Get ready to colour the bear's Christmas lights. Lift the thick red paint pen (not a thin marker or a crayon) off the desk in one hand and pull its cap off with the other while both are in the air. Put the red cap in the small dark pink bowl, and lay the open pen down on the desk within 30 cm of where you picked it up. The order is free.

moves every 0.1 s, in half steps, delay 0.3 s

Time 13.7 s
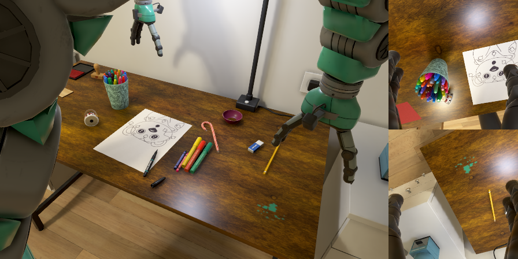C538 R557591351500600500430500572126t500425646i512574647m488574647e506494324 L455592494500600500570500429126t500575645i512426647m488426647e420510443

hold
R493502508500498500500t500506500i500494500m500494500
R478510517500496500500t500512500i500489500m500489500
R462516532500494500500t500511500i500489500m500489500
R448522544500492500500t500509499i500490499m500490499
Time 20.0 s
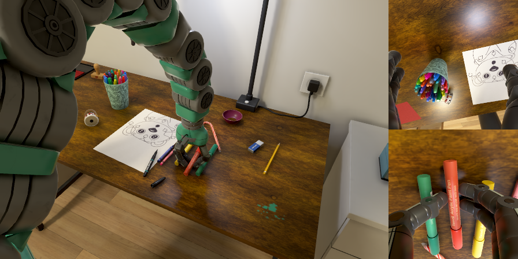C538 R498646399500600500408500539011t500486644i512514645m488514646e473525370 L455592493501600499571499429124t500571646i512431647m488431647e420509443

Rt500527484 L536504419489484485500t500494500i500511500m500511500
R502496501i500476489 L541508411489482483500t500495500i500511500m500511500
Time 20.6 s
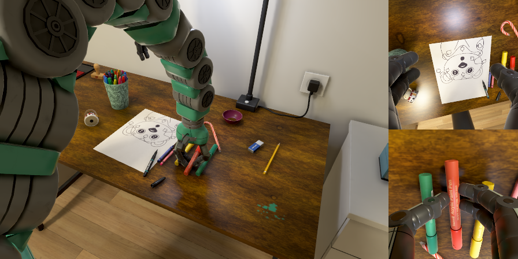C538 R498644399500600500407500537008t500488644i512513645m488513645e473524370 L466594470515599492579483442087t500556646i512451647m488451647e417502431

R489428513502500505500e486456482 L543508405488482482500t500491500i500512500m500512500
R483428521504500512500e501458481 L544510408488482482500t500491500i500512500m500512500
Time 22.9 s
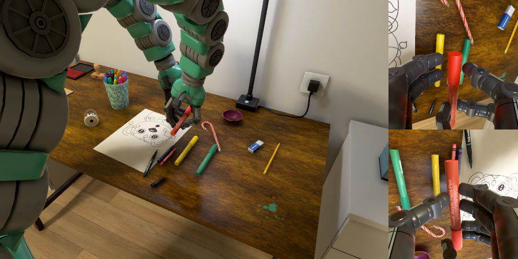C538 R488617411477597508410476536008t500488643i512513646m488514645e478510363 L493617429541590484584457467020t500518646i512482647m488482647e425510417

R497500490 L506500517t500493497i500505498m500504498
R496500488 L508500523t500480491i500513494m500513494
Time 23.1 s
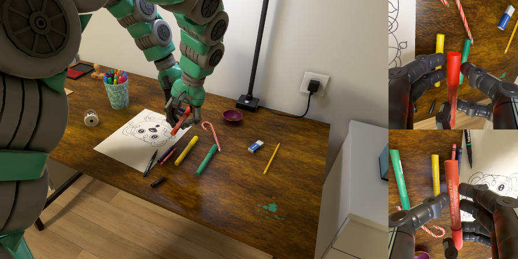C538 R488617410477597508410476536008t500488643i512513646m488514645e478510363 L494617429540590484584457467015t500516646i512484647m488484647e425510418

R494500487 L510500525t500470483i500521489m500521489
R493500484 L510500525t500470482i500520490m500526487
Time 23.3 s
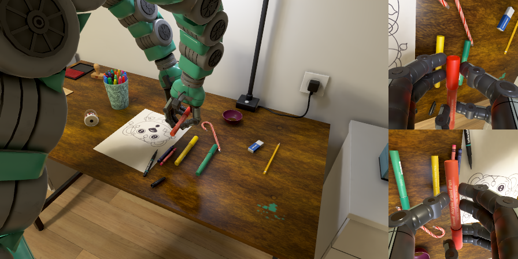C538 R488617410477597508410476535008t500488643i512513646m488514645e478509362 L494617430540590484584457467014t500517646i512485647m488485647e426511419

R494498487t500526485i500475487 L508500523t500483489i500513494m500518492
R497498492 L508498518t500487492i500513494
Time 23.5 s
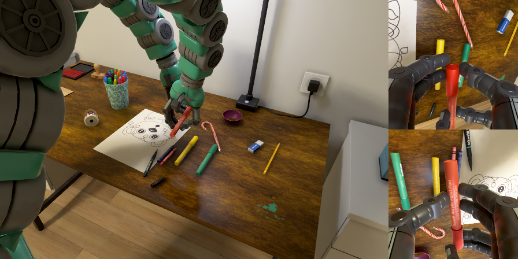C538 R487617408477597508410476535008t500488643i512513646m488514646e477509361 L495617433540590484584457467003t500509644i512493643m488486646e427512420

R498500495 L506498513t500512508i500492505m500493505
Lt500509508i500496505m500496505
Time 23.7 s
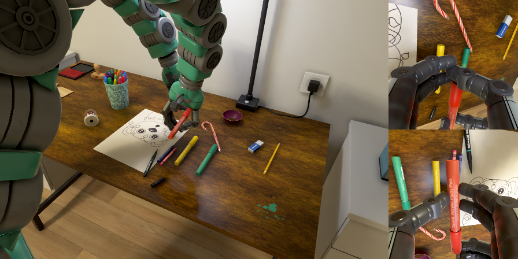C538 R487617407477597508410476536008t500488643i512513646m488513645e477508360 L496617435540590484584457467000t500498638i512497641m488496642e428513421

L501500503t500506506m500498503
L500500500t500506503i500497502m500497501
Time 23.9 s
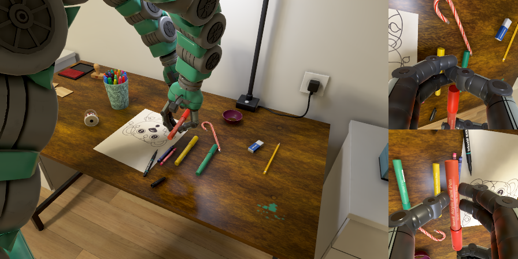C538 R487617406477597508410476536008t500488644i512513646m488513645e477508360 L497617437540590484584457467000t500499638i512497642m488496642e428513422

Lt500511500i500492500m500492500
Lt500516500i500486500m500486500
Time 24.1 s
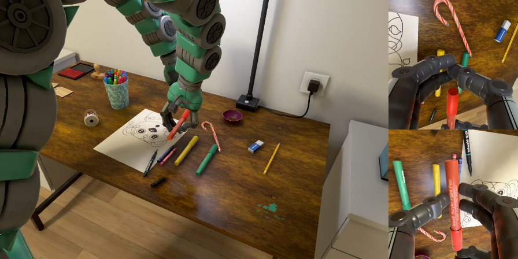C538 R486617406477597508410476536008t500488644i512513646m488513645e477508360 L497617438540590484584457467000t500505644i512493646m488492646e428513422

Lm500488500
Lt500508500
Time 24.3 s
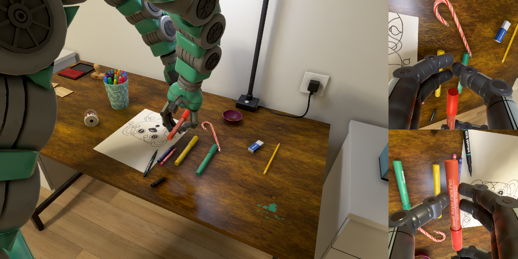C538 R486617406477597508410476536008t500488644i512513646m488513645e477508360 L497617438540590484584457467000t500508646i512492647m488492647e428513422

hold
hold
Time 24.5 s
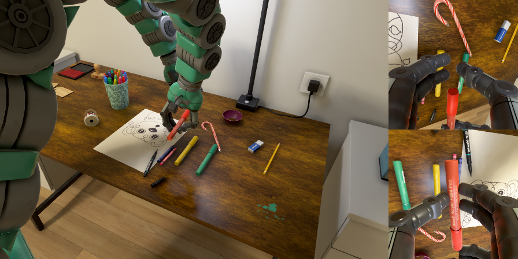C538 R486617406477597508410476536008t500488644i512513646m488513645e477508360 L497617438540590484584457467017t500518645i512484647m488484647e428513422

L497500490
L492500477
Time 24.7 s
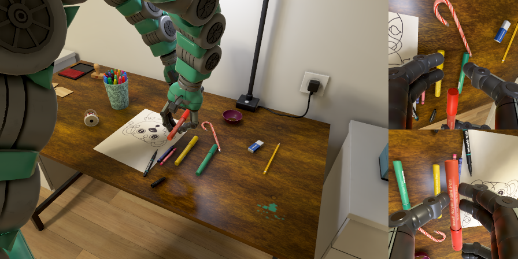C538 R486617406477597508410476536008t500488644i512513646m488513645e477508360 L497617438541590484584457467027t500523645i512479647m488479647e428513422

L486500464503500499500
L483498455504498500500
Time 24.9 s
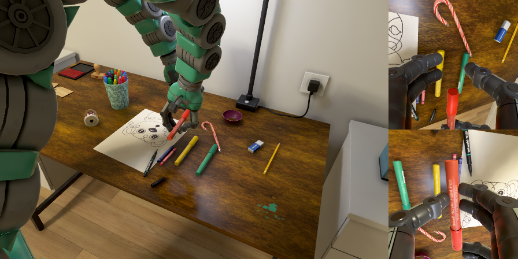C538 R486617406477597508410476536008t500488644i512513646m488513645e477508360 L497617437541590484584457467028t500523645i512478647m488478647e428513422

L482500452
L484500459503500499500
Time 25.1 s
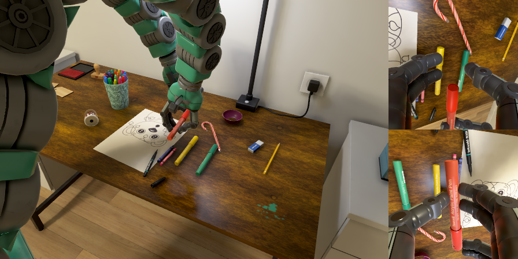C538 R486617406477597508410476536008t500488644i512513646m488513645e477508360 L495617432541590486584456467028t500523645i512478647m488478647e427512420

L486502464
L490498475503500499500
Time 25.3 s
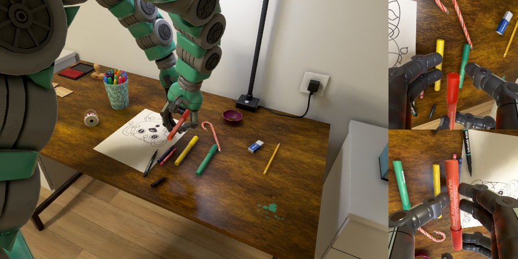C538 R486617406477597508410476536008t500488644i512513646m488513645e477508360 L493617428541590487584457467028t500523645i512478647m488478647e425510416

L497498486
hold
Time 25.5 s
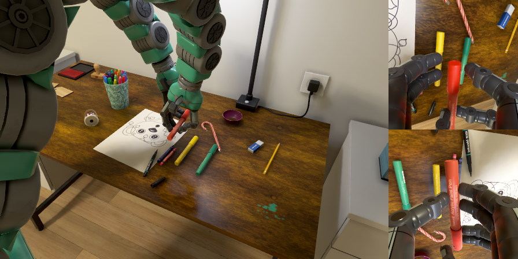C538 R486617406477597508410476536008t500488644i512513646m488513645e477508360 L492617424542590488583456466028t500523645i512478647m488478647e424509414

L499502497
hold
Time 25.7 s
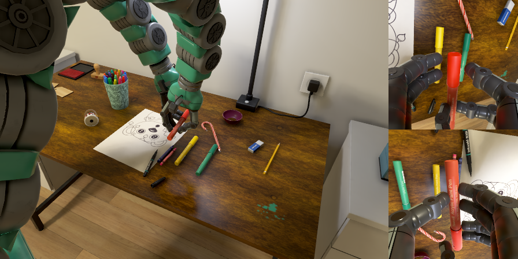C538 R486617406477597508410476536008t500488644i512513646m488513645e477508360 L492617423542590489583456466028t500523645i512478647m488478647e423508412

Lt500499500i500502500m500501500
Lt500495500i500505500m500505500
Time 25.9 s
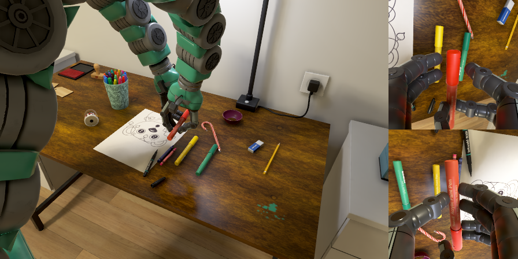C538 R486617406477597508410476536008t500488644i512513646m488513645e477508360 L492617423542590488583457466028t500523645i512478647m488478647e423508412

Li500505500
Lt500495500i500505500m500505500
Lt500495500i500505500m500505500
Lt500495500i500505500m500505500
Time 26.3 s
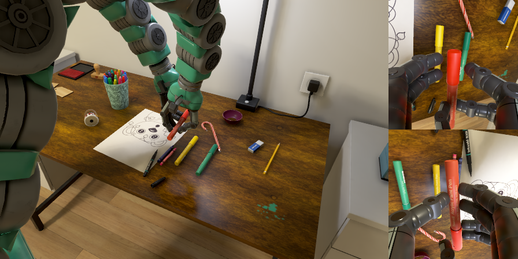C538 R486617406477597508410476536008t500488644i512513646m488513645e477508360 L492617423542590488583457466023t500521645i512481647m488481647e423508412

Rt500525486i500475486 Lt500499500i500506500m500505500
Lt500492497i500507498m500506498
